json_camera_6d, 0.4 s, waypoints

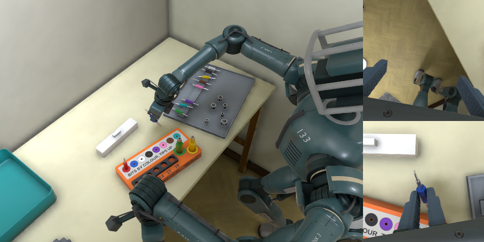R -105 -16 1287, -31 52 80, 39 -70 60, 13. L -68 284 824, 0 66 75, -13 -75 65, 110. Base. Camera 1060, 1 -66 -76
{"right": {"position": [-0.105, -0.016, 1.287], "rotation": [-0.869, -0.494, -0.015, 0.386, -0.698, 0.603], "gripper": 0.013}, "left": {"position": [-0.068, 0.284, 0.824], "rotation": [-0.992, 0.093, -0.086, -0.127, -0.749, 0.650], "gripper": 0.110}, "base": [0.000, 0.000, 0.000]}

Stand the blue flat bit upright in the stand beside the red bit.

{"right": {"position": [-0.155, 0.077, 1.190], "rotation": [-0.653, -0.649, -0.390, 0.343, -0.713, 0.612], "gripper": 0.001}, "left": {"position": [-0.068, 0.284, 0.824], "rotation": [-0.992, 0.093, -0.086, -0.127, -0.750, 0.650], "gripper": 0.110}, "base": [0.000, 0.000, 0.000]}
